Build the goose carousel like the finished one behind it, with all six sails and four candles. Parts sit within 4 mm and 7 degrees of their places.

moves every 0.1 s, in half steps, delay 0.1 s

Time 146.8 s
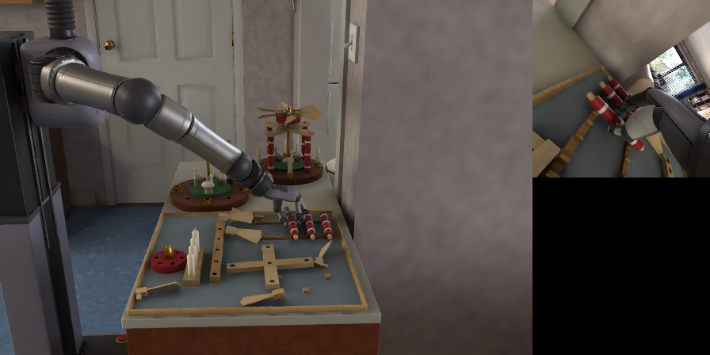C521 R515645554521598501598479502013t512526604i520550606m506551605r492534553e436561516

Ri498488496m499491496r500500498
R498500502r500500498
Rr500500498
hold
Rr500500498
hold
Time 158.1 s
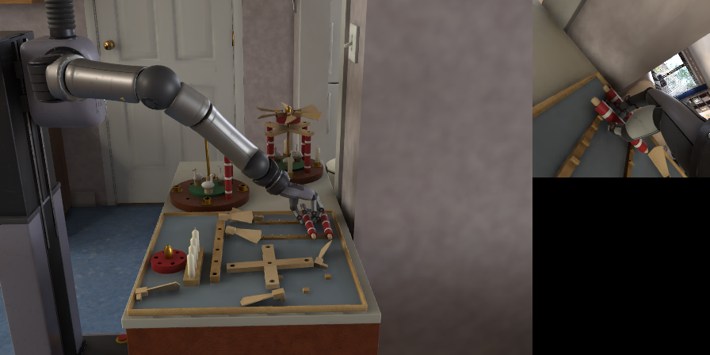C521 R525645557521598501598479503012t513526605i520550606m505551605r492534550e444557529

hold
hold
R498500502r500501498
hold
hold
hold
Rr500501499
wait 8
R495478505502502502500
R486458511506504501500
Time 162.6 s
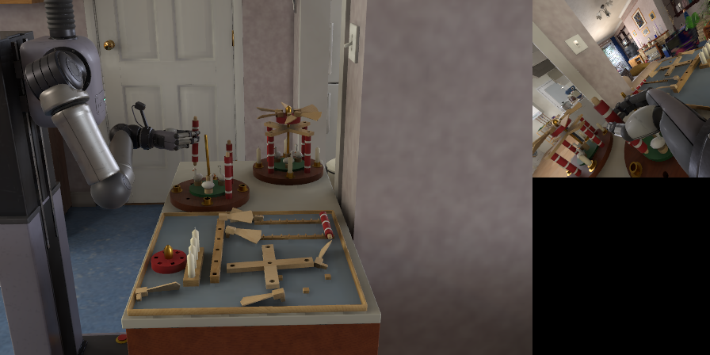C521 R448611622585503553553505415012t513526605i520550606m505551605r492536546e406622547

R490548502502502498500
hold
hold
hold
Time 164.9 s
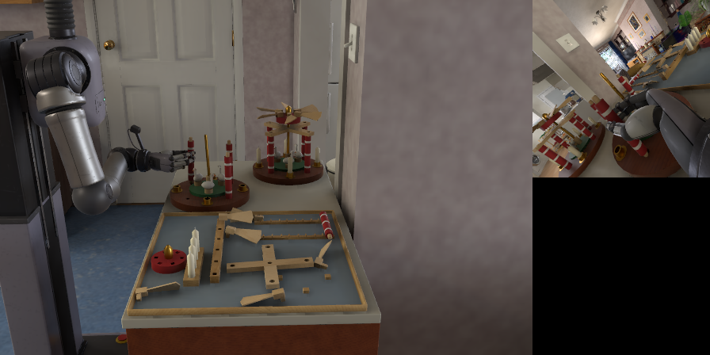C521 R445624622586499551551505414012t515526605i521551606m505551605r492536546e397625547

R500500502t500521492
hold
hold
hold
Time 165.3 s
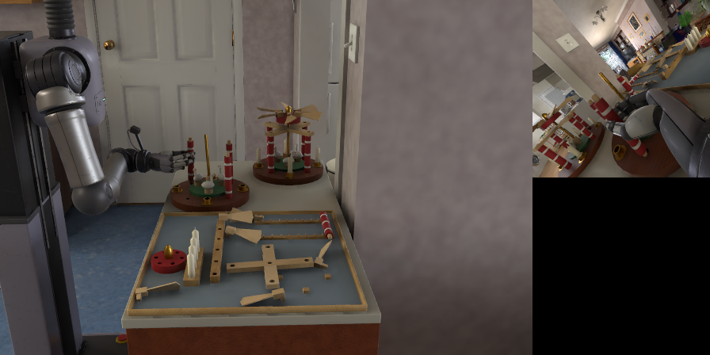C521 R445625622586499551551504414012t516526605i521551606m505551605r492536546e397625547

hold
hold
R498494500
R498488500
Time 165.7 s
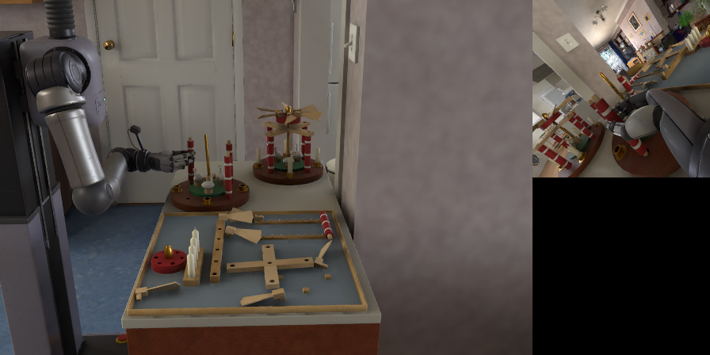C521 R445624622586499551551505414012t515526605i521551606m505551605r492536546e398625547

R496482501t499521492
R498482502
R498488502
hold
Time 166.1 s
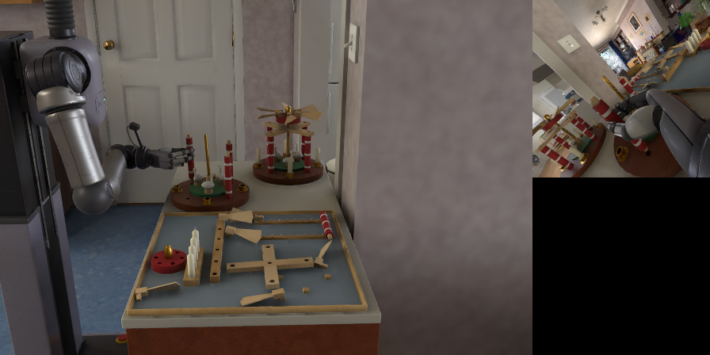C521 R444622622586499551551504414012t513527605i521550606m505552605r492536546e398625547

hold
R500498500m499490495
R500498500500500502500
hold
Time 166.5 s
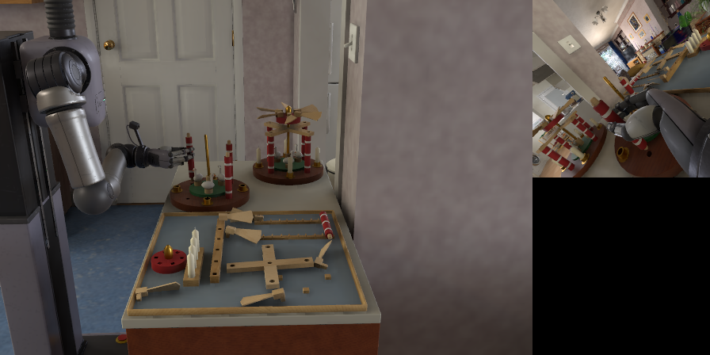C521 R444621622586499551551505414012t513527604i521550606m505552605r492536546e398625547

hold
R500506502503500504500
R501510504507500505500
R501510504507500505500
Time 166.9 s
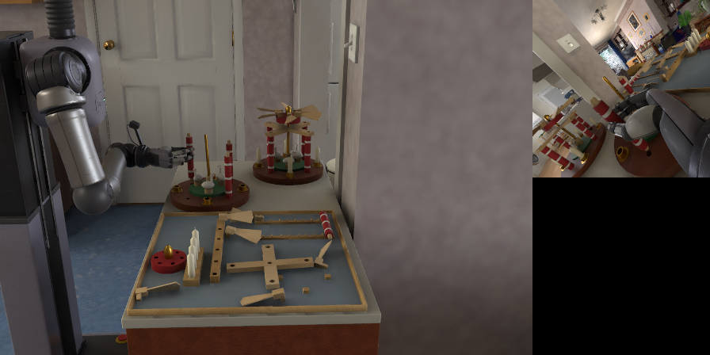C521 R444622622586500551551506414012t513527605i521550606m504552605r492536546e398625547

R500506502505500503500
hold
hold
hold
hold
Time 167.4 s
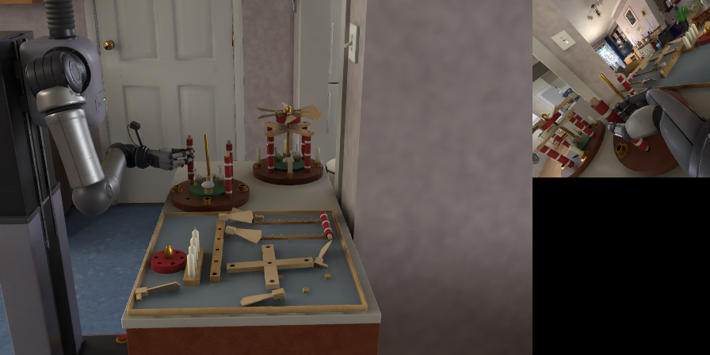C521 R444623622586500551551510415012t513527605i521550606m504552605r492536546e397625547

R500500502500500498500
R500502502499500496500
hold
R500504502
R500504502
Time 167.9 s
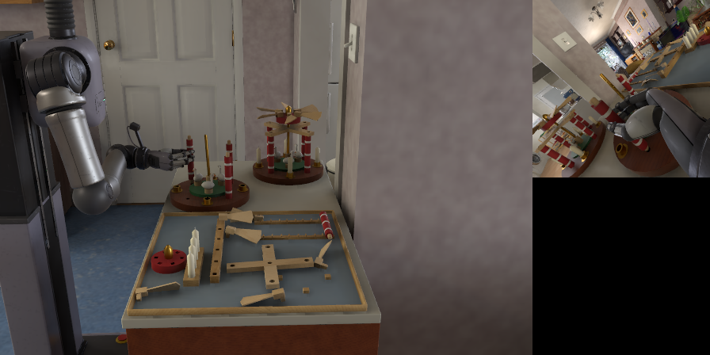C521 R444623622586499551551509415012t513527605i521550606m504552605r492536546e397625547

R500506500
hold
R500504500
R500504502
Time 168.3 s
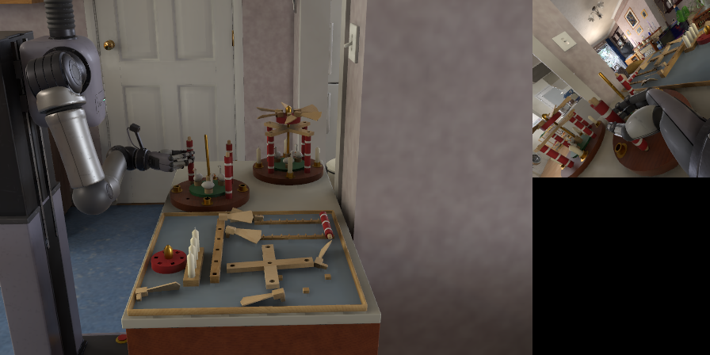C521 R444624622586499551551508415012t513527605i521550606m504552605r492536546e397625547

R500506502
R500506502
R500506500
R500508500
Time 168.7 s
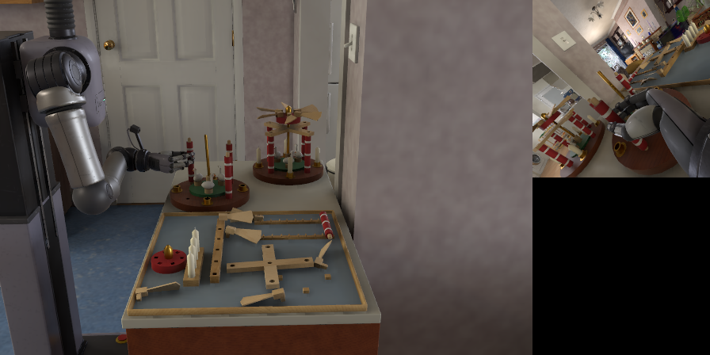C521 R444625622586499551551508415012t513527605i521550606m504552605r492536546e397625547

R500510500t503520492
R500512502
R500512502
hold
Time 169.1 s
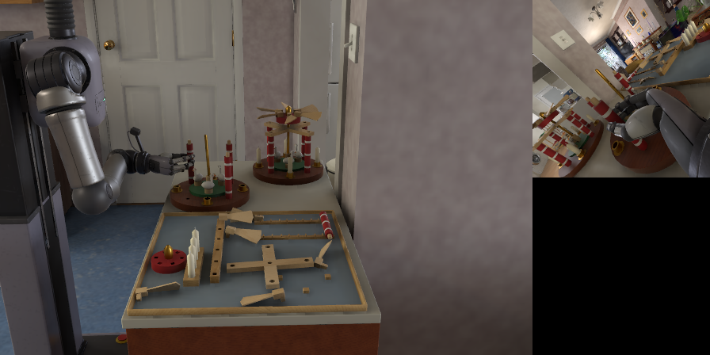C521 R444627622586499551551508415012t513526604i521550606m504552605r492536546e397625547

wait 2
Rt501511497i498494498m500495498
Rt499500500i499500500m500499500
Rt500499500i500502500m500501500
Rt500498500i500503500m500503500
Rt500497500i500504500m500504500
